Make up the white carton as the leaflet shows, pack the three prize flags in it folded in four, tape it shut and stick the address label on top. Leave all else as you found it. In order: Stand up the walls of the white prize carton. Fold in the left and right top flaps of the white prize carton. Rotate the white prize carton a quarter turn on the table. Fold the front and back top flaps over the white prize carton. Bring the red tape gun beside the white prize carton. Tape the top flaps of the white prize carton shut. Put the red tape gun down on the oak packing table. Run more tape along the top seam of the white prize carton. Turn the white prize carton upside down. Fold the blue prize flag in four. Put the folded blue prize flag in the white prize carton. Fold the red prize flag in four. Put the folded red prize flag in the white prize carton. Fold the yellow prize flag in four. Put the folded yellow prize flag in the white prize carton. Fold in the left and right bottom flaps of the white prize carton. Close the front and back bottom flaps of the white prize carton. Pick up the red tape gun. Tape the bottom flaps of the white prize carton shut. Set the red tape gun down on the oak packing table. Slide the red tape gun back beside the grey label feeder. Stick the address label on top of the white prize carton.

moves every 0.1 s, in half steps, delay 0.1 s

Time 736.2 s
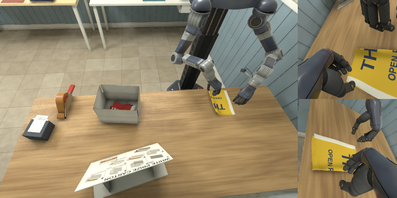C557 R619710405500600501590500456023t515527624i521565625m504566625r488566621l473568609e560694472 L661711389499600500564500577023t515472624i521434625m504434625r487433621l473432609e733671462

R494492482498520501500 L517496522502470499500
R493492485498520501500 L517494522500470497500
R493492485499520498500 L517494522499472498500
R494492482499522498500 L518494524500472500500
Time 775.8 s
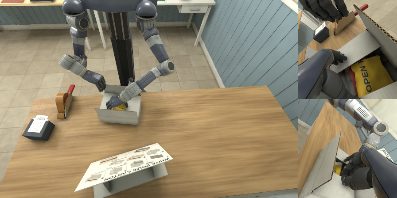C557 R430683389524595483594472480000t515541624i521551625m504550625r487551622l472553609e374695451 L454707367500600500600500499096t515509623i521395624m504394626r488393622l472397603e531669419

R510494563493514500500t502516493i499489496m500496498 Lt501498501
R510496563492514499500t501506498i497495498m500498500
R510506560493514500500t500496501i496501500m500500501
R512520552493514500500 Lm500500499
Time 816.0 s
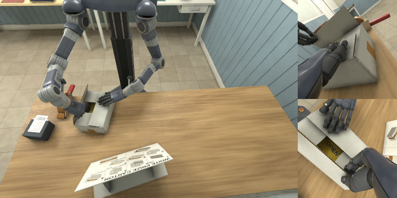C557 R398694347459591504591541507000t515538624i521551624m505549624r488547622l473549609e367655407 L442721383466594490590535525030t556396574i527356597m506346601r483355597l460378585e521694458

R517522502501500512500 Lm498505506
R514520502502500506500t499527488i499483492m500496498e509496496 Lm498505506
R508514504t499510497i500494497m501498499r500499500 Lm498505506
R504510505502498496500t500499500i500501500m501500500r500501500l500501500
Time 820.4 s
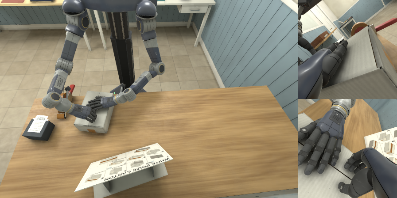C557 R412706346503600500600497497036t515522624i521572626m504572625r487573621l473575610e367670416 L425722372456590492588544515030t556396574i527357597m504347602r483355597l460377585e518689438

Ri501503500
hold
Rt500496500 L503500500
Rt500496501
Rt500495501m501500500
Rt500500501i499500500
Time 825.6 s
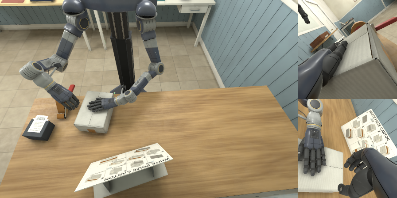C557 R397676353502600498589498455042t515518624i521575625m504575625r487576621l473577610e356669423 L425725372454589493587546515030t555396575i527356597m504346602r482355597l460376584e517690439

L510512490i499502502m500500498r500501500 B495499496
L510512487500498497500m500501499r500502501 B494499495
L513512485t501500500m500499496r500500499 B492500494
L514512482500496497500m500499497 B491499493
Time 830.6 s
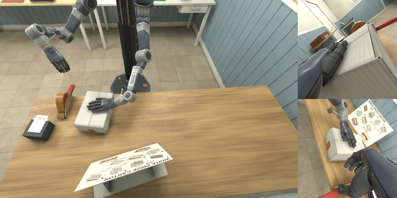C557 R365675420502600497574497433043t515518624i521576625m504575625r488576621l473578610e344670499 L425724371454588493587547515029t555397574i527357597m504348602r482355598l460376584e494669445

R476500501482526493500 Lt495498501i499501501r499500500
R476500501482526493500 Lt499500501
R476500498481526492500 L502506503t496500501
R476500498481528492500 Lr500499499
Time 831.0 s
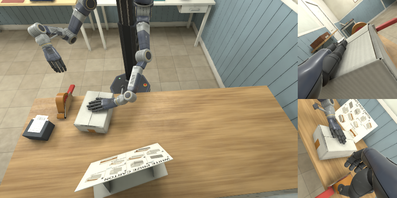C557 R360675419505599485561485422044t515518624i521576625m504576625r487577621l473579610e346676504 L425724371454588493587547515028t554395574i526357597m504347603r481354597l460376584e494669445

R476502498481526492500 Lm500501501r501500500
R476502498482526493500 Lt500501502r501499499
R479502499482526493500
R479502499481526492500
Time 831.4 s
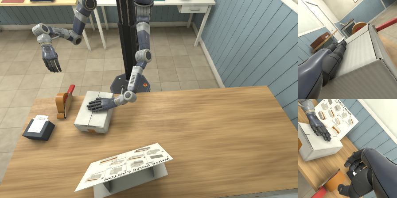C557 R354676418506595470543470415044t515518624i521576625m504576625r487577621l473579610e351683512 L425724371453588493587547515028t553395574i526357597m504347603r482354597l460376584e494669445

R478502497481526492500 Lt499501502m500501500r500500499
R478502497482526493500
R478502497482528493500
R479500499482528493500 Lm500502502r500501501
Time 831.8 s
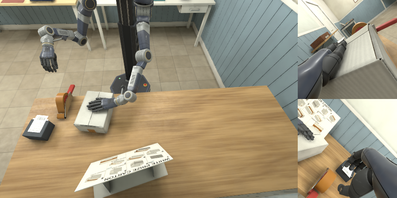C557 R349676416504590456523456413044t515517624i521576625m504576625r487577621l473579610e359690517 L425724371453588493587547515028t553396574i526357597m504348602r483355597l460376584e494669445

R479500499482526493500 Lt500501502m500500501r500500499
R479502499481526492500 Lm500499500
R478502497480526493500 Li500500501
R479502496481526495500 Lt499500501r499499498
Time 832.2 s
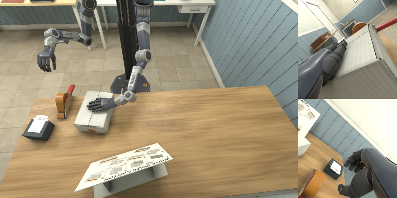C557 R344676415499582443502443418044t515517624i521576625m504576625r487577621l473579610e367694522 L425724371453588493587547515029t553396575i526358598m504347603r483356598l460376584e494669445

R480502497482528493500
R479502499482526493500 Li500499499r499499497
R487502500488516494500 Lt498500501i501498498r499499497
R497502500496506498500 Li501498497r500499497
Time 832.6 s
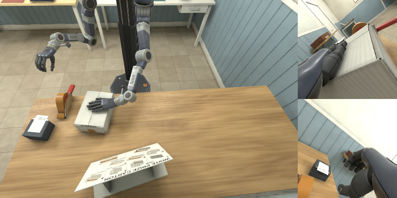C557 R338676414490574433482432428044t515517624i521576625m504576625r487577621l473579610e375697526 L425724371453588493587547515029t553396574i526357597m504347602r482355598l460376584e494669445

Lr500498496
Lr500498495
Li500500499r499497494
R495500496490508497500 L502508503i500501500r500498496
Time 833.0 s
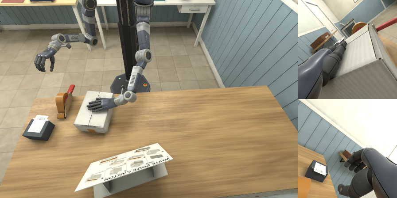C557 R338676414489572432480431430044t515517624i521576625m504576625r487577621l473579610e376697527 L425724371454588493587547515029t552395574i527356597m504347602r482354597l460376584e494669445

R490502493481518495500 L502510503i500499499r500501502
R488506491478520494500 L501512502
R487506490476518498500 L501514502i500499498r500503504
R487506490474516499500 Li500500498
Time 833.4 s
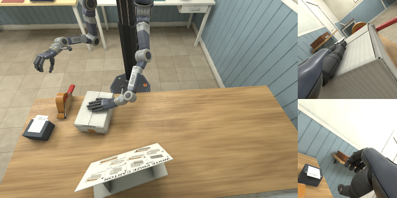C557 R335677412484565426471425441044t515517624i521576625m504576625r487577621l473579610e380698529 L425725371453588493587547515029t552395574i527356597m504346602r482354595l460376584e493669445

R487506493474514499500
R490506493476512501500 Li499500499r500501501
R491506494475510504500 Li500500498r500501502
R492506496475506507500 Li500500498
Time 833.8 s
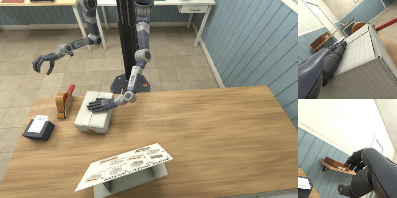C557 R332677410475549417465415460044t515517624i521576625m504576625r487577621l473579610e384699530 L425725371453588493587547515029t552395574i527356597m504346602r482355597l460376584e493668444

R490506500475504507500 Li500499497
R491508502476502508500 Li500498496r500500501
R496508501477498510500 Li500498495r500500499
R497506502477494510500 Li500498495
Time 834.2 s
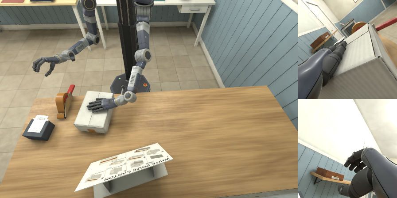C557 R330678409470531410469407478044t515517624i521576625m504576625r487577621l473579610e379698533 L425725371453588493587547515029t552395574i527356597m504346602r482355597l460376584e493668445

R498506504478492511500 Li500497494r501501501
R498506507480490513500 Li500496493
R499506508480488513500 Lt499500500i500498497r500500499
R500506510480484513500 Li500499499
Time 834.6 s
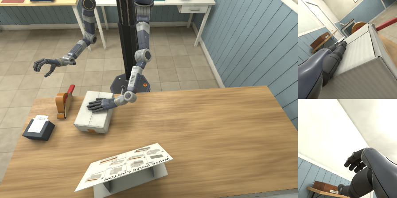C557 R330679410473513405479403493044t515517624i521576625m504576625r487577621l473579610e372697533 L425725371453588493587547515030t552396575i527355595m504346602r483355598l460376584e493668445

R500506510481480515500
R501504512483476518500 Lt500500501r500500498
R503504513485474517500 Lr500500498
R501504514488472514500 Lr500500498
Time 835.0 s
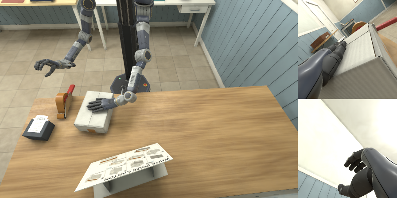C557 R330680412488496401490401505044t515517624i521576625m504576625r487577621l473579610e363694531 L425725371453588493587547515030t552395574i527354594m504346602r483355598l460376584e493668445

R503504513491470514500 Lt498500501r500500497
R502500509493478510500 Lt497499500r500499496
Lr499498495
L502510503t497499501r499499498
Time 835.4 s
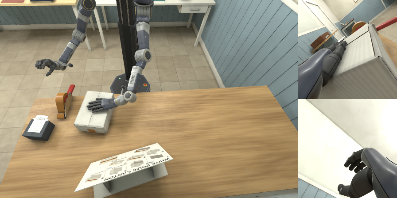C557 R331681415508488401499401512044t515517624i521576625m504576625r487577621l473579610e354689527 L425725371453588493587547515030t553395574i527354594m504346602r483355596l460376584e493668445

Lt497500501r500500501
Lt499501502r500500502
R500502500 Lr500501502
R500506500 Lt500501502r500502503
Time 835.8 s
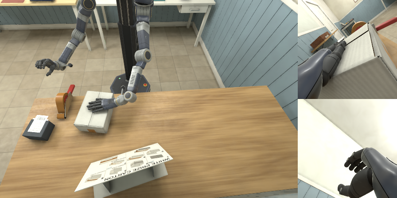C557 R331680415509488401499401512044t515517624i521576625m504576625r487577621l473579610e354689526 L425725371454588493587547515029t551394574i527354594m504346601r482354595l460376584e493668445

R501508502e494506502 Le505514504
R501510502e495514504 Lm500502501e511522504
R501514502e498518501 L502508503t500501501e511524504
R503518500e499518498 Lm500502502e510524503
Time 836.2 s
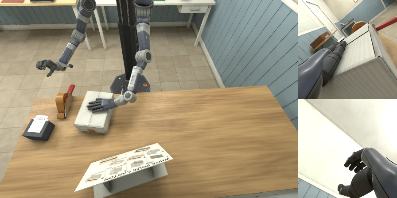C557 R331683415508488401499401512044t515517624i521576625m504576625r487577621l473579610e353691527 L425725371454588493587547515029t552395574i527354594m504346601r482355596l460376584e495672445

R502522499e499522498 Lm500501501r501501502e511526504
R501526502e499526498 Lt499500501e512530503
R501528502e500530500 Lt498500502m500501502e512532503
R501530502e500532497 Lm500501501e514534502
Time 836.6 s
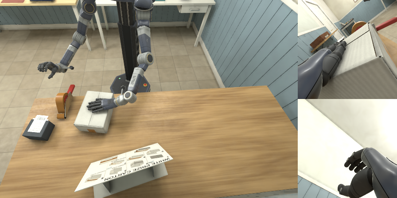C557 R331688415509488401499401512044t515517624i521576625m504576625r487577621l473579610e353695527 L425725371454588493587547515030t551395574i527354594m505347601r482354597l460376584e497676446

R503534500e499534498 Lt500501501m500502502r501503503e513534500
R502538499e499536498 Lt501502501m500502502e512534499
R500538500e499540498 Lt502502501r500502502e512534499
R501538502e500542500 L501508504t500500501r500501501e512536499
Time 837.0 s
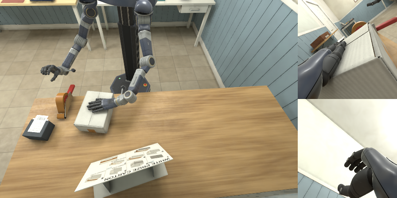C557 R331696415508488401499401512044t515517624i521576625m504576625r487577621l473579610e353703527 L425725371454588493587547515029t551395575i527354594m505347602r483355598l460376584e501684446

R501540502e500542500 Lt499500501m499501503e512536499
R501542502e500542497 Lt498500501e510536497
R501544502e500542497 Lt501501501m500502503e508534497
R500544500e499540498 Lm500501501e506532495
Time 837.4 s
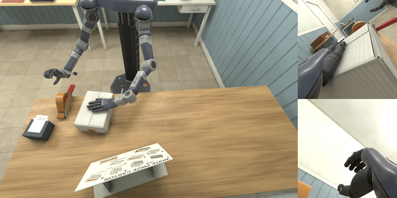C557 R331705415508488401499401512044t515517624i521576625m504576625r487577621l473579610e353713527 L425725371454588493587547515029t550395575i527354594m504346602r483355597l460376584e504692445

R500542500e499540498 Lt503501500m500502502e508530494
R501542502e499540498 Lm500501501e508530494
R501542502e502540499 Le505530494
R501540502e500540497 Lr499502501e505528494
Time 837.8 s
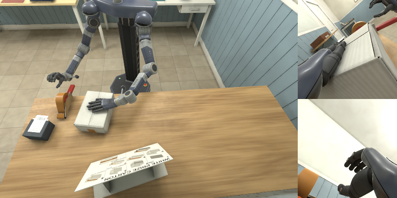C557 R331716415509488401499401512044t515517624i521576625m504576625r487577621l473579610e353725526 L425725371454588493587547515029t551395574i527354594m504346602r483355597l460376584e507701444

R503538500e499540498 Le505528494
R501538502e500540500 L502508503m500501501e504528492
R500534500e500540500 Lr500500501e504526492
R500532500e498536501 Lt501501501e502524493
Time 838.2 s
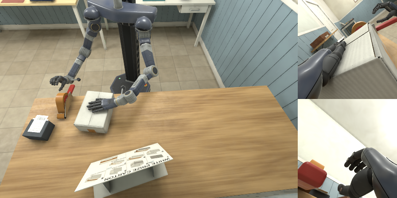C557 R331724415508488401499401512044t515517624i521576625m504576625r487577621l473579610e353731527 L425725371454588493587547515029t551395574i527354594m504346602r482355597l460376584e508705442

R501530502e498532501 Lm500502502e501522494
R501526502e500526500 Lr500502503e502518496
R501522502e500524497 L501510502e502516496
R501520502e500520497 Lm500502502r500502502e500514497
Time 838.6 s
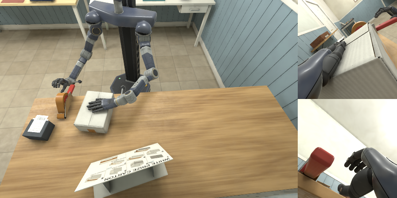C557 R331731415508488401499401512044t515517624i521576625m504576625r487577621l473579610e353739527 L425725371454588493587547515029t550395574i527354594m504346602r482354597l460376584e509710441

R503518500e499516498 Lr500503503e499512498
R503514500e499512498
R501508502e500508500 Lt501501500r500502502
R501504502e500504500
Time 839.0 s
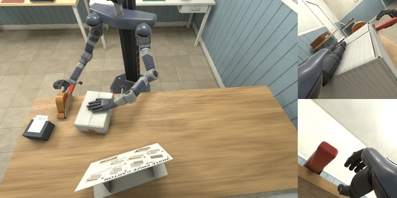C557 R331735415508488401499401512044t515517624i521576625m504576625r487577621l473579610e353743527 L425725371454588493587547515029t550395574i527354594m504347602r482355597l460376584e509712440

Re500502497
Lt501500501
Lt502500501
Lt501500501
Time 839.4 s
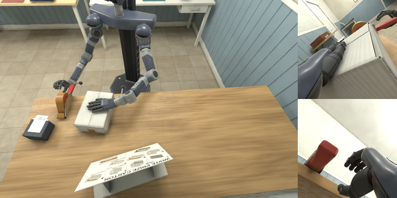C557 R331736415508488401499401512044t515517624i521576625m504576625r487577621l473579610e353744527 L425725371454588493587547515029t550395574i527354594m505347602r482355597l460376584e509712440

Lt500501500r500502502
R506500501 L501512502t498500500
R521500501501500502500 L501514502t501501500
R534498502501502502500 L502516503t501500501
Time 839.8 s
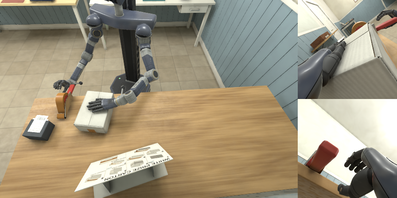C557 R332736415508488401499401512044t515517624i521576625m504576625r487577621l473579610e353744527 L425725371454588493587547515029t550394574i527354594m504347602r482355597l460376584e509712440

R540498502 L502518503
R538498504500502500500 L502520503m500502503
R538500501 Lt501501501
R540500500503502500500 Lt500501501
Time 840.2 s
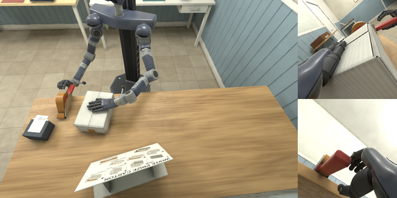C557 R340736415507489401499401511044t515517624i521576625m504576625r487577621l473579610e358747530 L425725372453588493587547515029t551394574i527354594m504346601r481355597l460376584e509713440

R538500501 Lm501502502r501503503
R535498496 L501518502t504502501m500503503
R528496484 Lt504502501m500502502r501503503
R519494478 Lt504502501r501503504
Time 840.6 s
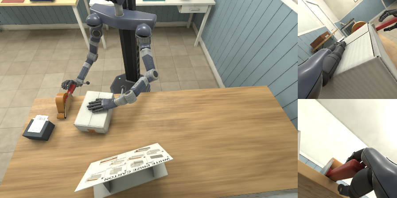C557 R348736415506490401500400510044t515517624i521576625m504576625r487577621l473579610e363749532 L425725371454588493587547515029t551395575i527354594m504346602r482355597l460376584e509712440

R507496487 Lt504503501r501502503
R502500496500502500500 Lr500503504
Lt505502500r500503503
Lm499502503
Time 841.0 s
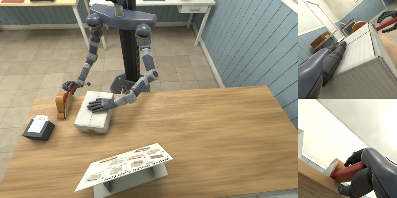C557 R350735412506490401500400510044t515517624i521576625m504576625r487577621l473579610e363749530 L425725371454588493587547516030t551396575i527354594m505346602r483355598l460376584e509712440

Rt500501500r500498500l500498500
R502498496t501508499i500497500m500499500 Lt502501500m499502502r499502503
R501496492t500505500i500496500m500496500r500496500l500497500 Lm499505505
R501496492i500496500l499497500 Lt501501500m499504504
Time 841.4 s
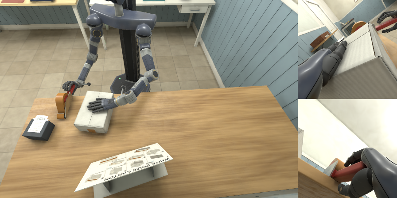C557 R350735411506490401500400510042t515519624i521576625m504576625r487575621l473577610e363749530 L425725371454588493587547516030t553396574i527354594m505346602r483355597l460376584e509712440

R502498493t500507499i500496500m500498500 Lt501500501m499502501r499502502
R502498496t501517496i500492499m500497499r500496500l500496500 Lm499502501
Rt500498500i500500501m500499500r500499500l500499500 Lt498500500
Rt500492501 Lt497500500m500503503
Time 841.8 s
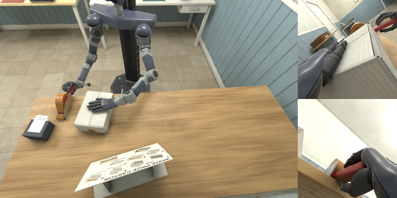C557 R350735410506490401500401510026t515529623i521569625m504572625r487572621l472574610e362749529 L425725372453588493587547515030t554396574i527354594m504347602r482355597l460376584e509712440

Rt500494502i500497501m500496501r500495500l500496500 Lt499500500
Rt500498501i500494500r500495500 Lt501501500r500503503
Rt500499500i500492499m500495500r500495500l500496500 Lt501500500m500503504
Ri500493500m500495500r500495500l500495500
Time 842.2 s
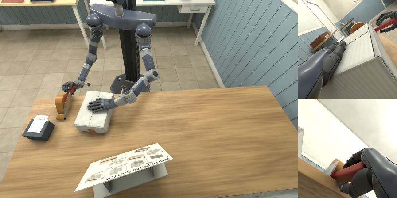C557 R350734410506490401500401510030t515523625i521566626m504568625r487567622l473570610e362749529 L425725371454588493587547515029t550395574i527354594m504347601r482355597l460376584e509712440

Ri500494500m500495500r500495500l500494500
Ri500500499m500495500r500495500l500494500 Lt501501501m500502503
Rm500494500r500495500l500494500
Rt501511499i499491498m500497499r500494500l500493500 Lr501503503
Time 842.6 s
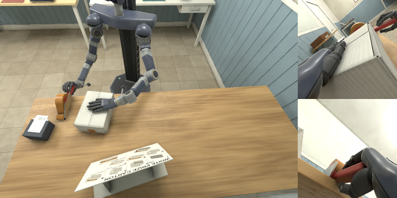C557 R350734410506489401500401511026t515522624i521563626m504563626r487561622l472564610e362749528 L425725371453588493587547515029t550394574i527354594m504347602r482355597l460376584e509712440

Rt502525493i499482495m501494496
Rt504536486i499477492m501490494 Lm500502502
Ri499476490m501488494
Rt503531487i498473489m500486495r500498500l500498500
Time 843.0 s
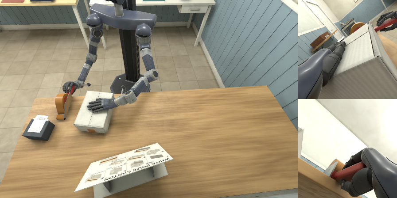C557 R350734410505489401500401511017t516530623i523561626m504562625r487555622l473557610e362748528 L425725371453588493587547515029t550395574i527354594m504347602r482355597l460376584e509712440

hold
Rm500486494r500498500
Rt504532486
hold
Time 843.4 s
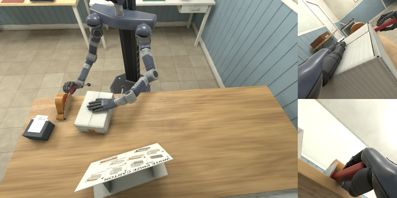C557 R350734410506489401500401511016t515530623i519561626m503561626r487553622l473555610e362748528 L425725371454588493587547515029t550395574i527354594m504346602r482355597l460376584e509712440

R499498498
R499494498e496490501 L501520502e498502504
R500488500e496484501 Lt501500500r500503504e498498507
R501482502e498480501 Le496496508
R500476500e501480502 Le496494508
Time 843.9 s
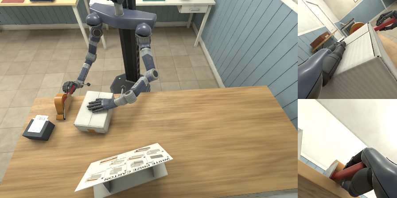C557 R350733410506489401500401511016t515529623i519560626m503560625r487553622l473555610e361747528 L425725371453588493587547515029t550395574i527354594m504346602r482355597l460376584e509711440

R500472500e500476500 Lt501501500e495492506
R501470502t503533486m501489495e500472500 Lr501502503e493490508
R501464502e500466497 Le492486509
R503460500e499462496 Lt501500500r500503503e492484509
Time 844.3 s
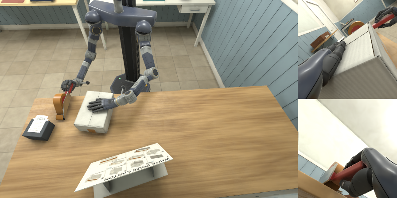C557 R350728410505491401500400509016t515528624i519559626m504559625r487553622l473555610e362741529 L425725371453588493587547515029t550394574i527354594m505347602r483355598l460376584e509708441

R501458502e498460494 L501522504t502501501r500506506e492482509
R501456502496500501500e498460494 Lt501500501r500505505e490480510
R501454502e499460496 Lr500502501e489480508
R501456502e498460497 Lr500502502e489480508
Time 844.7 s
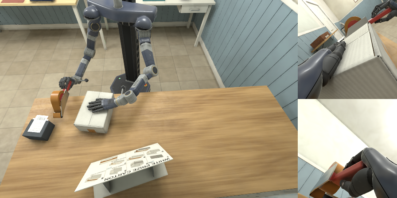C557 R350719410505491401500400509016t514528624i519559626m504559625r487553622l473555610e362733529 L425725371453588493587547515029t550395574i527354594m504347602r483356598l460376584e507703443

R501456502e499460498 Lt500501500m500502502r500502502e488476507
R501454502e499460498 Lt500501500e486476508
R503454500e499460498 L501520502e485474507
R503456500e498460497 Lr500502502e485474507
